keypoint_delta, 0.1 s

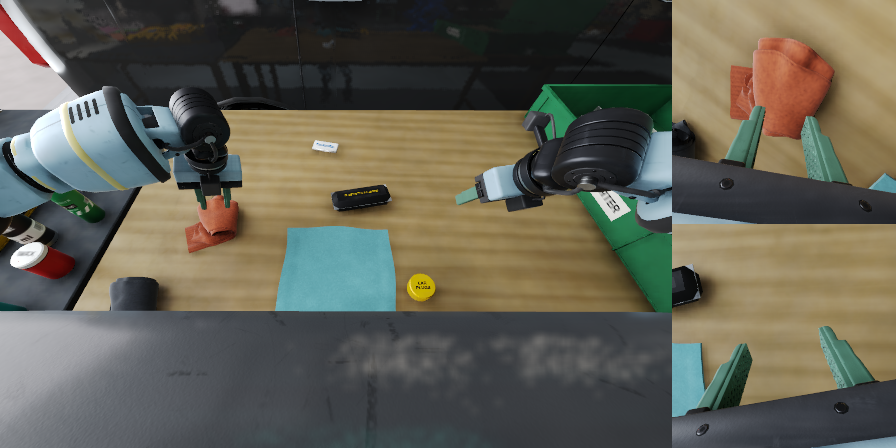R 288 378 303, -6 91 42, 98 -1 17, 65. L -269 429 326, -29 96 -4, 91 28 30, 36. Base. Head 0 58. Camera 517, 0 85 53, 100 0 0

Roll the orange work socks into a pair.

R500499500500501500500501500 L514499505486498495488492496 B500500500
